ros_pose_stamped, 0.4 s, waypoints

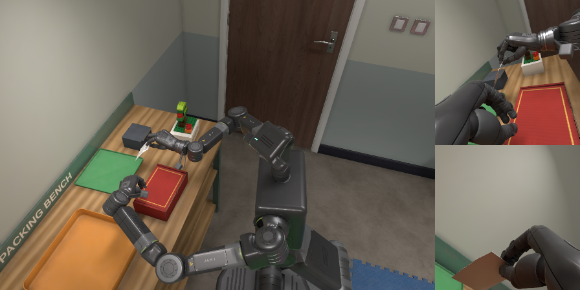R 624 -265 198, 81 -22 -55, 55 -5 83, 0, tips 15 42 124, 23 52 126, 6 54 125, -10 43 56, -22 42 51. L 592 -39 160, -22 -41 -88, -30 89 -34, 4, tips 15 -37 125, 23 -56 125, 6 -56 125, -10 -40 66, -22 -40 59. Base. Camera 170 804 1311, 9 -70 -70, -99 -15 2
right_pose: {position: {x: 0.6239, y: -0.2647, z: 0.1976}, orientation: {x: 0.674, y: 0.567, z: 0.270, w: 0.389}}
right_gripper: {position: 0.0000}
right_thumb: {thumb_x: 0.0149, thumb_y: 0.0423, thumb_z: 0.1242}
right_index: {index_x: 0.0230, index_y: 0.0523, index_z: 0.1256}
right_middle: {middle_x: 0.0064, middle_y: 0.0544, middle_z: 0.1250}
right_ring: {ring_x: -0.0101, ring_y: 0.0425, ring_z: 0.0559}
right_little: {little_x: -0.0218, little_y: 0.0415, little_z: 0.0511}
left_pose: {position: {x: 0.5916, y: -0.0388, z: 0.1600}, orientation: {x: 0.129, y: -0.962, z: 0.195, w: 0.142}}
left_gripper: {position: 0.0041}
left_thumb: {thumb_x: 0.0150, thumb_y: -0.0372, thumb_z: 0.1246}
left_index: {index_x: 0.0234, index_y: -0.0562, index_z: 0.1254}
left_middle: {middle_x: 0.0063, middle_y: -0.0563, middle_z: 0.1251}
left_ring: {ring_x: -0.0099, ring_y: -0.0401, ring_z: 0.0661}
left_little: {little_x: -0.0216, little_y: -0.0396, little_z: 0.0593}
base: {forward: 0.0000, left: 0.0000, turn_left: 0.000}

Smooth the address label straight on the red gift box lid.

right_pose: {position: {x: 0.5670, y: -0.1763, z: 0.1938}, orientation: {x: 0.683, y: 0.555, z: 0.260, w: 0.398}}
right_thumb: {thumb_x: 0.0165, thumb_y: 0.0520, thumb_z: 0.1204}
right_index: {index_x: 0.0212, index_y: 0.0440, index_z: 0.1224}
right_middle: {middle_x: 0.0054, middle_y: 0.0497, middle_z: 0.1224}
right_ring: {ring_x: -0.0106, ring_y: 0.0421, ring_z: 0.0562}
right_little: {little_x: -0.0214, little_y: 0.0415, little_z: 0.0510}
left_pose: {position: {x: 0.5921, y: -0.0384, z: 0.1598}, orientation: {x: 0.130, y: -0.962, z: 0.195, w: 0.142}}
left_gripper: {position: 0.0043}
left_thumb: {thumb_x: 0.0151, thumb_y: -0.0368, thumb_z: 0.1247}
left_index: {index_x: 0.0234, index_y: -0.0564, index_z: 0.1255}
left_middle: {middle_x: 0.0063, middle_y: -0.0565, middle_z: 0.1252}
left_ring: {ring_x: -0.0099, ring_y: -0.0394, ring_z: 0.0660}
left_little: {little_x: -0.0210, little_y: -0.0399, little_z: 0.0595}
base: {forward: -0.0001, left: -0.0001, turn_left: 0.000}
